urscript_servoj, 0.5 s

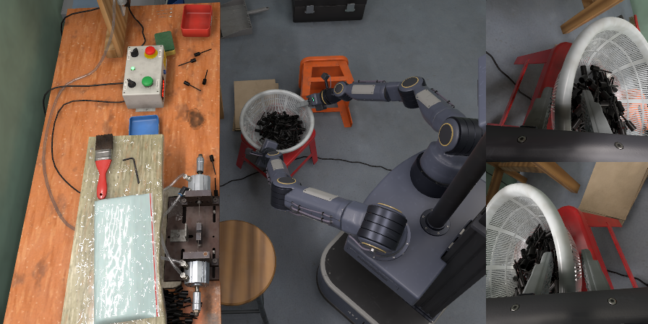R joints 41 107 52 37 -34 17 -20, 701 -256 380, 65 35 -68, -17 -80 -57, 35. L joints 17 111 34 43 10 -8 -31, 689 17 377, 66 -36 -66, 19 -77 61, 36. Torso joints 326. Camera -73 817 2208, 36 -33 -87, -72 -69 -4
servoj([0.7232, 1.8622, 0.9062, 0.6398, -0.5925, 0.2912, -0.3530]) # right
rq_move(174) # right
servoj([0.2937, 1.9325, 0.5898, 0.7482, 0.1665, -0.1460, -0.5373]) # left
rq_move(172) # left
set_torso([0.326])

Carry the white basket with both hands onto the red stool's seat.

servoj([0.8144, 1.6954, 0.7650, 0.9331, -0.5870, 0.1737, -0.2235]) # right
rq_move(141) # right
servoj([0.3905, 1.8051, 0.5922, 1.0462, 0.1410, -0.2882, -0.5355]) # left
rq_move(140) # left
